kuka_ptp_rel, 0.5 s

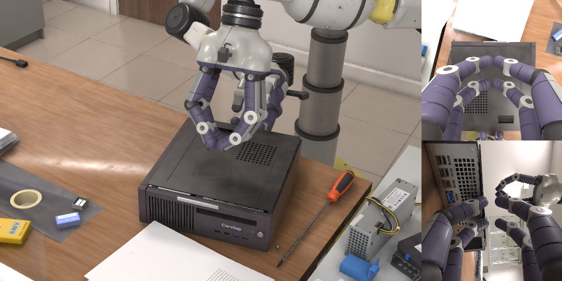R joints 36 6 -75 93 -56 -57 86, 780 189 114, 94 32 11, -10 -3 99, 14, tips 29 -20 234, 29 20 234, -29 20 234, -29 -19 234. L joints 81 21 -69 67 -126 91 -31, 997 266 186, 39 13 -91, 32 -95 0, 0, tips 30 16 232, 29 -10 233, -29 -13 232, -29 11 232. Torso joints 591. Camera 1924 924 930, -67 -50 -55, -61 79 2

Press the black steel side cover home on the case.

R: PTP_REL {A1 -0.11, A2 -0.01, A3 -0.12, A4 -0.33, A5 -0.60, A6 0.12, A7 0.45}
R: GRIP(11.8)
R: SET_thumb({thumb_x 0.3, thumb_y 0.1, thumb_z 1.0})
L: SET_thumb({thumb_x 0.0, thumb_y -27.3, thumb_z -13.2})
L: SET_index({index_x 0.0, index_y 37.2, index_z -21.3})
L: SET_middle({middle_x 0.0, middle_y 36.7, middle_z -20.2})
L: SET_ring({ring_x 0.0, ring_y -36.8, ring_z -20.2})
